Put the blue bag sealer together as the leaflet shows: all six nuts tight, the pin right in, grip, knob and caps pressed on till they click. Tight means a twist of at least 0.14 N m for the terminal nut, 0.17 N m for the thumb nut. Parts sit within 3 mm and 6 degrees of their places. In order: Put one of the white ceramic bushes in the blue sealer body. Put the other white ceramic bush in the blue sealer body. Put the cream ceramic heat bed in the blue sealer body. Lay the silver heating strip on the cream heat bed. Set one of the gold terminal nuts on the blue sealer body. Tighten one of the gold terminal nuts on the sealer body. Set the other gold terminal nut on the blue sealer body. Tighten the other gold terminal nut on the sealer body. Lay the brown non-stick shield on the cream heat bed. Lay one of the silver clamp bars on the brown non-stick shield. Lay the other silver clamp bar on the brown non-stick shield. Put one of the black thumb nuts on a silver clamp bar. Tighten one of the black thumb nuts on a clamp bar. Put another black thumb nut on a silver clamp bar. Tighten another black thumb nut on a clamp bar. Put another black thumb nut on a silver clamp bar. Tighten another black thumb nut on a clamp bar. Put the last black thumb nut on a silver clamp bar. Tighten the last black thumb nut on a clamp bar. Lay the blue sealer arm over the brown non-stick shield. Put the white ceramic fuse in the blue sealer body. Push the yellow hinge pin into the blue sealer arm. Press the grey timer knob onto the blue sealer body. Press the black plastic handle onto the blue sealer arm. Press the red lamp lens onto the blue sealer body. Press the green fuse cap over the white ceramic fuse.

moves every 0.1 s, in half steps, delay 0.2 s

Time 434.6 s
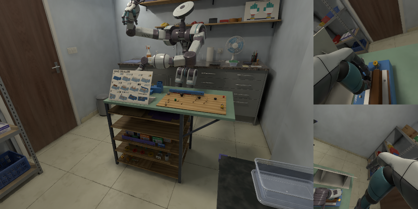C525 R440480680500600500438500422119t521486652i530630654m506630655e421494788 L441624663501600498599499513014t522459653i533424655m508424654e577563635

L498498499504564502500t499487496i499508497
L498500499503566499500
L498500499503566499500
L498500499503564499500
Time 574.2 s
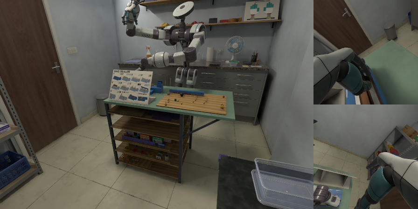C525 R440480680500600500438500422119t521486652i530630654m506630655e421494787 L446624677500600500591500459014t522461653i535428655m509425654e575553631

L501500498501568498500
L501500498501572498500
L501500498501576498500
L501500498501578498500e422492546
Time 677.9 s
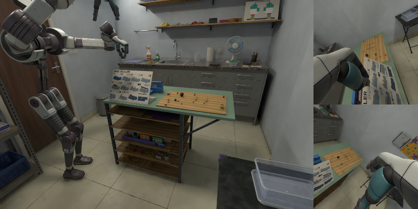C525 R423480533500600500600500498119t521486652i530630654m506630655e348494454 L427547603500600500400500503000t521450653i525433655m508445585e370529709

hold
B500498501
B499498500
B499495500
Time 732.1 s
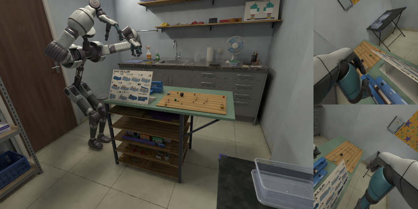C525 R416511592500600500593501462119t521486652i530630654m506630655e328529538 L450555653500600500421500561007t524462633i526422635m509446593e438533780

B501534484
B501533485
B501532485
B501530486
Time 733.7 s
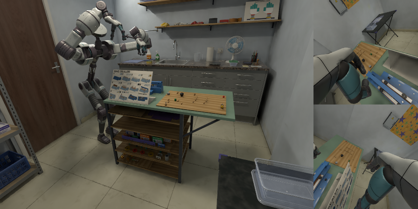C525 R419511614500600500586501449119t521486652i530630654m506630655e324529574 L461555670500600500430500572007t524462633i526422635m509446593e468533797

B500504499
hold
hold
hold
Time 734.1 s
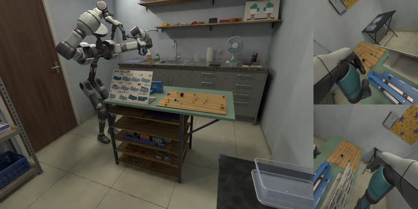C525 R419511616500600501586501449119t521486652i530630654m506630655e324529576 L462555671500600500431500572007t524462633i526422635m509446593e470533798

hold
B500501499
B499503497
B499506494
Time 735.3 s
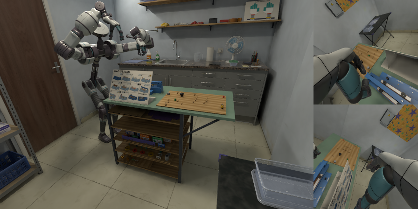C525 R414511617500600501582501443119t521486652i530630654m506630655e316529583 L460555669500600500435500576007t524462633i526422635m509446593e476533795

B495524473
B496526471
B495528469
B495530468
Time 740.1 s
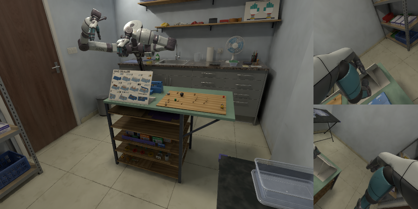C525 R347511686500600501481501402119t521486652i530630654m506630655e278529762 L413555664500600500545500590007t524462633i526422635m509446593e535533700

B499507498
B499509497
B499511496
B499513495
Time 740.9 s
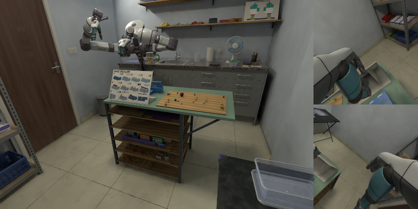C525 R351511687500600501479501402119t521486652i530630654m506630655e283529764 L417555664500600500546500589007t524462633i526422635m509446593e540533697

B499522491
B499524491
B498526490
B498528489
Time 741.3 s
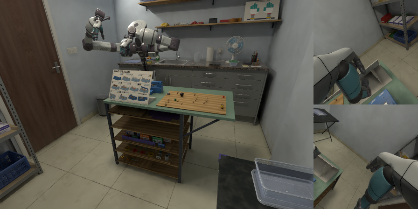C525 R356511688500600501476501403119t521486652i530630654m506630655e290529767 L421555663500600500548500588007t524462633i526422635m509446593e545533693

B498530489
B498531488
B498532488
B499533487
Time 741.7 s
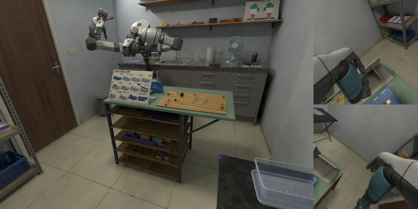C525 R363511688501600500473501404119t521486652i530630654m506630655e300529770 L428555662500600500551500586007t524462633i526422635m509446593e552533688

B499535487
B498536486
B498537486
B498538485
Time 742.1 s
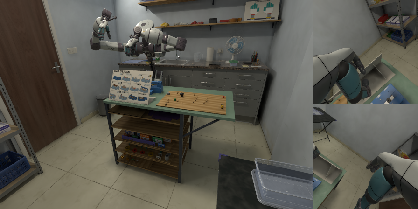C525 R372511689501600500470501405119t521486652i530630654m506630655e311529772 L435555660500600500554500584007t524462633i526422635m509446593e561533681

B498539485
B498539485
B498540485
B498540484
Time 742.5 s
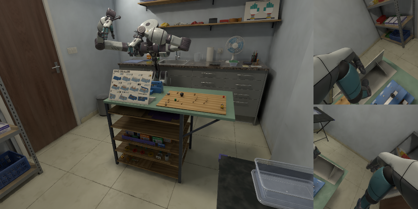C525 R382511689501600500466501406119t521486652i530630654m506630655e325529775 L444555657500600500558500582007t524462633i526422635m509446593e570533673

B497541484
B497541484
B498541484
B498541484
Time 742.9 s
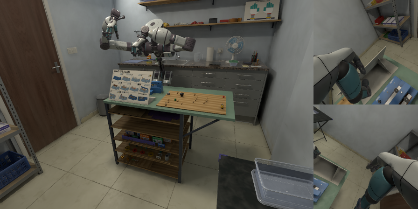C525 R392511689501600500461501408119t521486652i530630654m506630655e339529778 L452555654500600500562500579007t524462633i526422635m509446593e579533665

B498542484
B498542484
B498541484
B498540485
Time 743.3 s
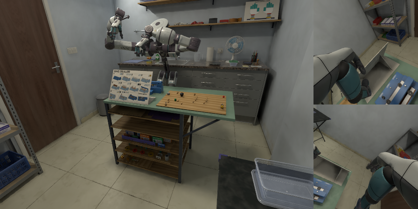C525 R403511688501600500457501410119t521486652i530630654m506630655e354529780 L461555651500600500565500576007t524462633i526422635m509446593e589533655

B498540485
B498539485
B498539485
B498538485
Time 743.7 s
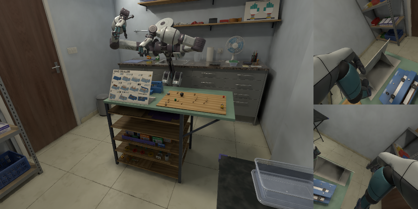C525 R413511687501600500453501412119t521486652i530630654m506630655e369529780 L470555647500600500569500573007t524462633i526422635m509446593e597533645

B498537485
B498536486
B498535487
B498533487
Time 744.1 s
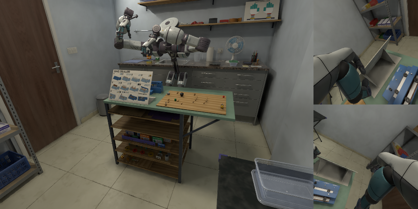C525 R423511686501600500449501414119t521486652i530630654m506630655e383529781 L478555643500600500572500569007t524462633i526422635m509446593e605533636

B498532488
B498531488
B498529489
B498528489
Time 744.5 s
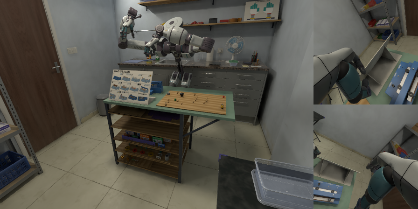C525 R432511684501600500445501416119t521486652i530630654m506630655e398529780 L486555639500600500575500566007t524462633i526422635m509446593e613533625

B499526490
B499524490
B499522491
B498521492
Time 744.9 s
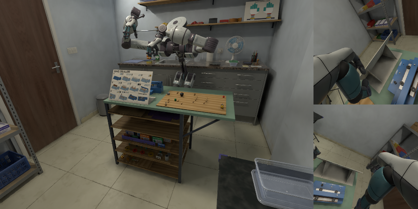C525 R439511682501600500443501418119t521486652i530630654m506630655e405529780 L491555636500600500577500564007t524462633i526422635m509446593e616533619

B499519493
B499517494
B499515494
B499513495
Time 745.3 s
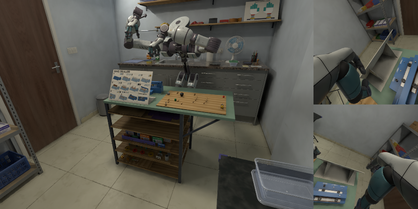C525 R444511681501600500441501419119t521486652i530630654m506630655e413529780 L494555633500600500578500562007t524462633i526422635m509446593e620533614

B499511496
B499509497
B500506497
B500504498
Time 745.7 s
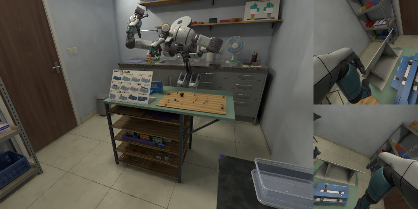C525 R447511680501600500440501420119t521486652i530630654m506630655e418529779 L497555631500600500579500561007t524462633i526422635m509446593e622533610

hold
hold
hold
hold
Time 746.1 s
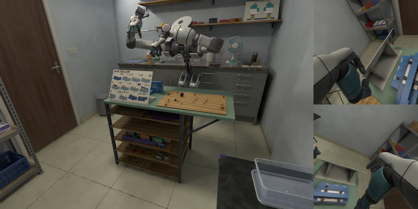C525 R448511680501600500439501421119t521486652i530630654m506630655e419529779 L498555631500600500580500561007t524462633i526422635m509446593e623533609

hold
hold
Lt500501502i499498503
Lt501510511i497486513
Lt501526519i496467519
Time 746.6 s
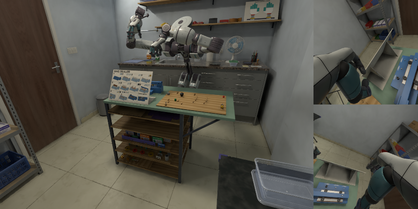C525 R448511680501600500439501421119t521486652i530630654m506630655e419529779 L498555631500600500580500561007t524462633i526422635m509446593e623533609

Lt500541517i497456513
Lt500535508i499466502
Lt498524499
Lt497512498
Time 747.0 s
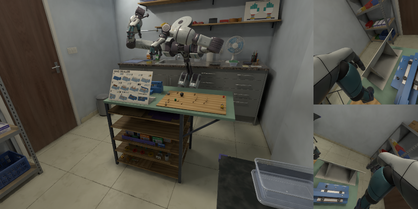C525 R448511680501600500439501421119t521486652i530630654m506630655e419529779 L498555631500600500580500561051t525488653i522387655m509446593e623533609

hold
hold
hold
L503514486498500499500t500495501i499500500
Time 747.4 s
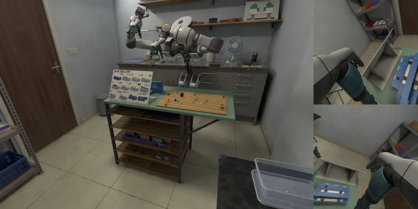C525 R448511680501600500439501421119t521486652i530630654m506630655e419529779 L498555631500600500580500561082t522513652i522376655m509446593e623533609

L507532468496502498500t500491501i500504500
L512554448495504497500t500488501i500507500
L517568433492504498500t500489501i500509500
L521580421491504496500t500489500i500509499e542536501
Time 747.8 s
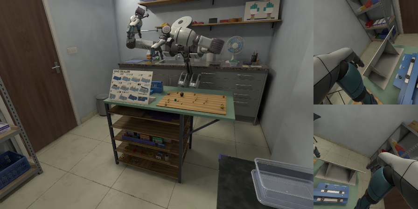C525 R448511680501600500439501421119t521486652i530630654m506630655e419529779 L499559627501600498580500560073t522506653i522380655m509446593e625535609

L522586415489506495500t500489500i500510500e541536502
L521586412488506497500t500489500i500510500e543538503
L520588414488506497500t500489500i500510500e536540504
L520588414488506497500t500489500i500511500e531538504
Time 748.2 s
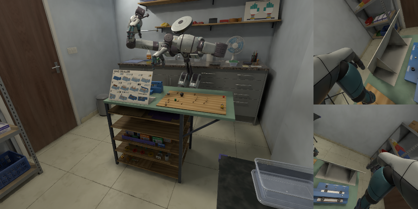C525 R448511680501600500439501421119t521486652i530630654m506630655e419529779 L503576609504600491582501557053t522492653i522392655m509446593e633543609

L520588414488504497500t500490500i500511500e529536505
L521590412488504497500t499491500i500511500e524536505
L520586414488506497500t500491500i501510500e520534505
L522588415488506497500t500491500i501505500e520536505
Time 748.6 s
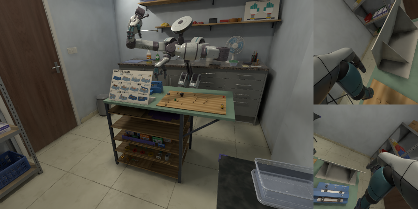C525 R448511680501600500439501421119t521486652i530630654m506630655e419529779 L507595590507598483584503553033t522479653i522406655m509446593e640551609

L522586415488506497500t500492500i501505500e513530504
L519580420488506497500t500497500i500504500e507526504
L514570431490504497500t500501500i500501500e501524503
L509552449492502498500t500495499i500506499m500500499
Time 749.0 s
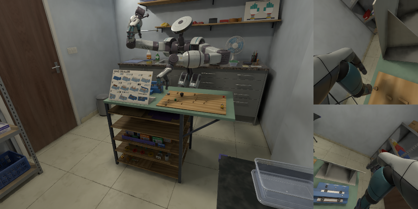C525 R448511680501600500439501421119t521486652i530630654m506630655e419529779 L512613571510597476587504550018t521469653i523414655m509446593e643558610

L507534468494502499500t500499500i500501500m500500501
L503516486t500497500i500503500m499500500
Lt500493499i501507499m500500497
Lt500499500i500499500m500499500
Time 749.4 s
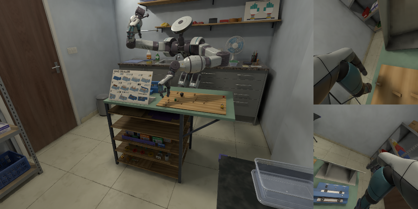C525 R448511680501600500439501421119t521486652i530630654m506630655e419529779 L514623561511595471588505548015t521467653i523418655m509446593e643562611

Lt500502500m500500501
hold
hold
L502514501t500497500i500503500
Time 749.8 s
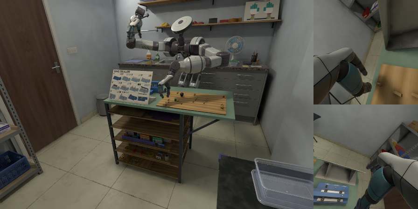C525 R448511680501600500439501421119t521486652i530630654m506630655e419529779 L514623561510595471588505548014t521466653i523418655m508446592e643563611

L502530501t500495500i500504500
L504548502i500504500
L504554502t500496500i501504500
L504548502t500497500i501504500
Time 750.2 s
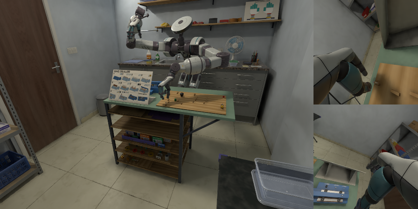C525 R448511680501600500439501421119t521486652i530630654m506630655e419529779 L514627561510595471588505548010t522463653i523420655m508446593e643564611

L500530500t500499500i500502500e497508501
L500514500t501491497i501510497m500500497
Lt500499500i500501500m500500501
Lt500496499i501503499m500500499
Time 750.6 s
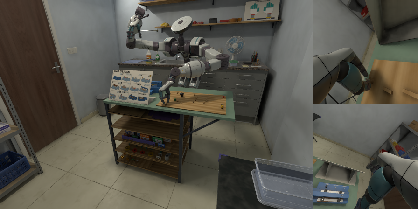C525 R448511680501600500439501421119t521486652i530630654m506630655e419529779 L514636561511595471588505548004t522460653i524424655m508446593e643568612

Lt500492498i501507498m500500497
Lt499502501i499498501m500500501
Lt500500501i500499500m500500501
Lt500501500i500499500m500500497
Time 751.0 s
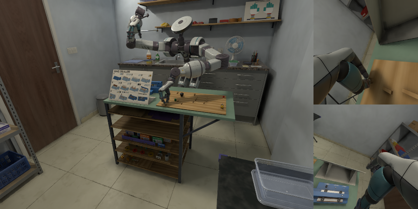C525 R448511680501600500439501421119t521486652i530630654m506630655e419529779 L514636561510595471588505548000t522453651i525432653m508446590e643568612

Lt500503501i499497501m500500501
Lt500501501i499496502
Lt500498501i500500501
Li501504500
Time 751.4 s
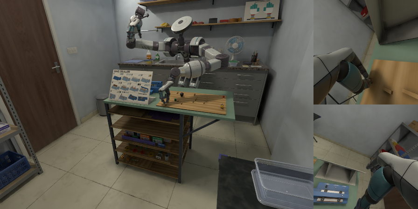C525 R448511680501600500439501421119t521486652i530630654m506630655e419529779 L514636561510595471588505548000t522456653i524427654m508446591e643568612

Lt500495500i501505500
Lt499496500i500504500
Lt499500500i500501500
Lt500497499i500503499m500500499
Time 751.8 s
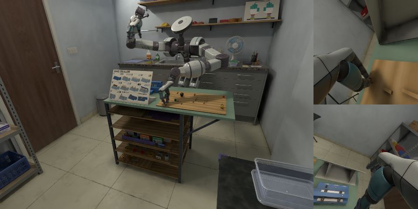C525 R448511680501600500439501421119t521486652i530630654m506630655e419529779 L514636561510595471588505548000t522453653i525430655m508446593e643568612

Lt501496498i501504498m500500496
Lt502494498i501505498
Lt501495499m500500496
Lm500500496
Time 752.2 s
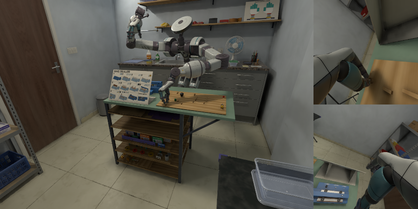C525 R448511680501600500439501421119t521486652i530630654m506630655e419529779 L514636561510595471588505548000t521452653i525431655m508446590e643568612

Lm500500496
Lm500500496
Lt501495498i501505499m500500497
Lm500499497
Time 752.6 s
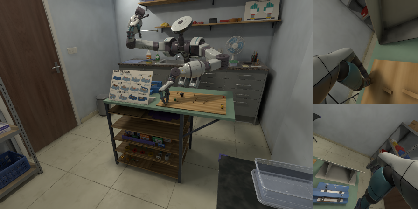C525 R448511680501600500439501421119t521486652i530630654m506630655e419529779 L514636561510595471588505548000t521452653i525431654m508446585e643568612

hold
Li500506498m500499498
hold
Lt501494498
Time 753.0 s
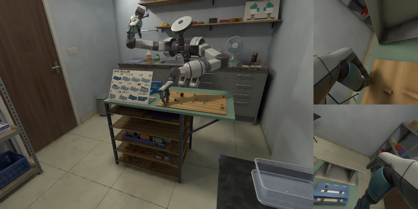C525 R448511680501600500439501421119t521486652i530630654m506630655e419529779 L514636561510595471588505548000t521452653i525431655m508445582e643568612

Lm500500499
hold
Lm500500499
Lt501493498i501506498m500500499
hold
Lt501494499i501505499
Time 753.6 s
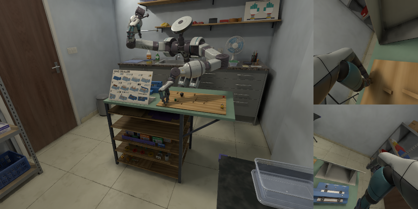C525 R448511680501600500439501421119t521486652i530630654m506630655e419529779 L514636561510595471588505548000t521452653i525431655m508444580e643568612

Lt500498500i500502500
Lt500501500i500500499
Li500500499
Lt500501500i500499500
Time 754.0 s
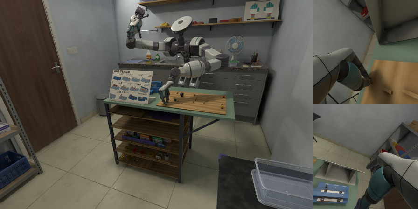C525 R448511680501600500439501421119t521486652i530630654m506630655e419529779 L514636561510595471588505548000t521452653i524431655m508444579e643568612

Li500498500
Lt500503499i499497500
Lt500506500i499494500m500500502
Lt500508500i499493500m500503505
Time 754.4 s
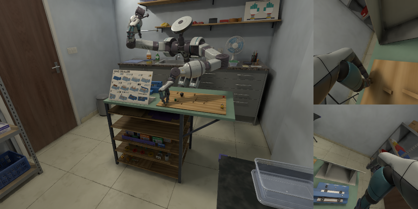C525 R448511680501600500439501421119t521486652i530630654m506630655e419529779 L514636561510595471588505548000t521454653i525429655m508444579e643568612

Lm500501508
Li500497500m500500505
Lt501502500m500500503
Lm500500503
